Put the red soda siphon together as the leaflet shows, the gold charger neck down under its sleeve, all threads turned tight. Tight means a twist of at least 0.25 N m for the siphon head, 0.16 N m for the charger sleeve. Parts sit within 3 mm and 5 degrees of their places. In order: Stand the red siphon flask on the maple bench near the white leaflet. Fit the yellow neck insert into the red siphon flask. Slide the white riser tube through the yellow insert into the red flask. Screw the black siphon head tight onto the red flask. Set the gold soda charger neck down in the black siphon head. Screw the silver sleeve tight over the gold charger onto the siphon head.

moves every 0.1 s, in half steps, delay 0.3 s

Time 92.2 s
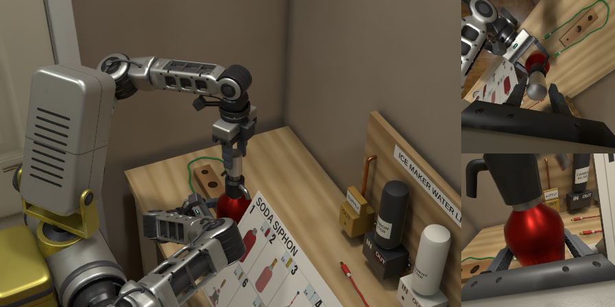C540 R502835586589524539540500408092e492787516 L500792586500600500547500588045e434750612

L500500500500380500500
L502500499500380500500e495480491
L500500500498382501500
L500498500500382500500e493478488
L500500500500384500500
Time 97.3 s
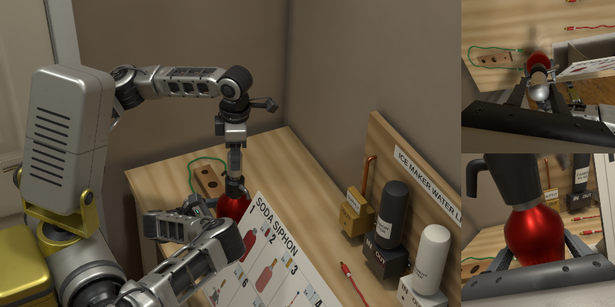C540 R502835586589524539540500408092e492786516 L499792586500600500512500401044e437758614

L500500500500380500500
L500500500500382500500e495486496
L500500500500382500500
L502498499500382500500e497484495
L502500499500382500500
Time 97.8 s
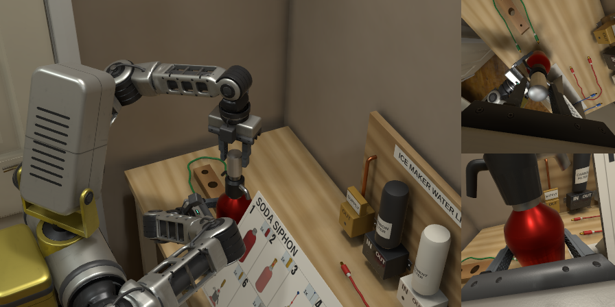C540 R502835586589524539540500408092e492786516 L499792586500600500594500465044e436755614

L500500500500382500500e495482496
L497500499500382500500
L499498498500380500500
L500500500500380500500e496484493
L500500500500382500500
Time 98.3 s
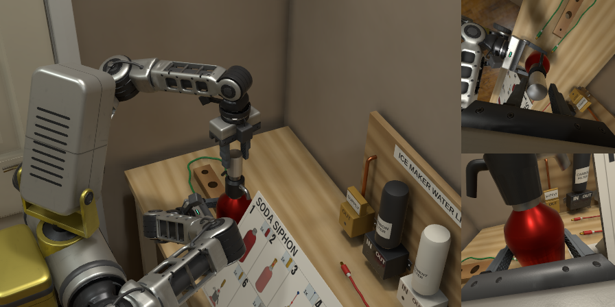C540 R502835587589524539540500408092e492786516 L500792586500600500572500569044e434751613

L500500500500382500500e493480492
L500500500500382500500
L500500500500382500500e492480490
L500500500499382498500
L500500500499382498500e494480489
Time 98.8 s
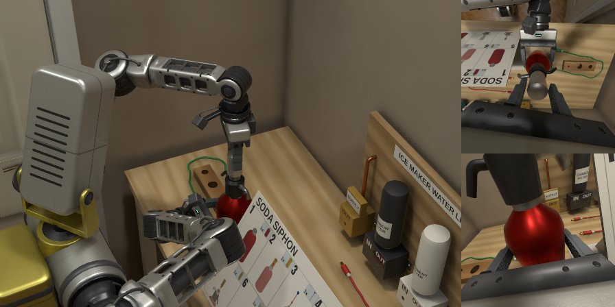C540 R502835587589524539540500408092e492786516 L499792586500600500469499595044e433746611

L500500500500384500500
L502498499500394500500
L500500500500412500484e497482490
L500500500500448500500
L500500500
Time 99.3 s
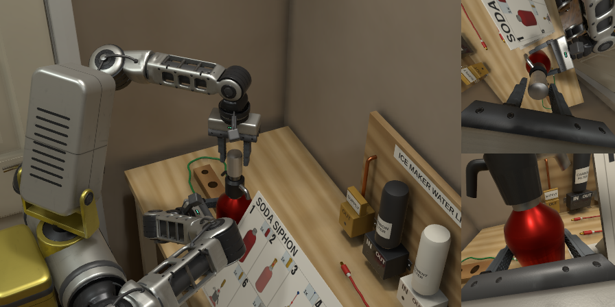C540 R502835586589524539540500408092e492787516 L499792586500600500401500514044e431741608

hold
hold
L500500500500500500504
hold
hold
